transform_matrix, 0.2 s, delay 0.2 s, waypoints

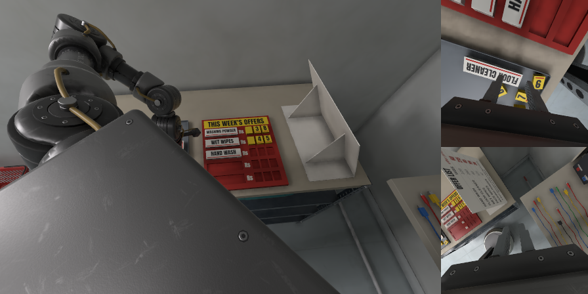R 624 -273 470, 23 19 -96, 47 -88 -6, 20. L 239 405 75, 0 0 -100, -57 -82 0, 47. Base. Head 44 58. Camera 100 49 720, 38 37 -85, 70 -72 0
right matrix: 0.855 0.466 0.229 0.624 0.432 -0.883 0.186 -0.273 0.289 -0.060 -0.955 0.470; gripper: 0.020
left matrix: 0.820 -0.573 0.005 0.239 -0.573 -0.820 -0.003 0.405 0.005 -0.001 -1.000 0.075; gripper: 0.047
base: 0.000 0.000 0.000
head: 0.770 1.007

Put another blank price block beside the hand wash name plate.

right matrix: 0.856 0.464 0.227 0.624 0.431 -0.884 0.184 -0.274 0.286 -0.060 -0.956 0.471
left matrix: 0.815 -0.579 0.007 0.149 -0.579 -0.815 -0.002 0.431 0.006 -0.002 -1.000 0.070; gripper: 0.046
base: 0.000 0.000 -0.001
head: 0.767 1.006
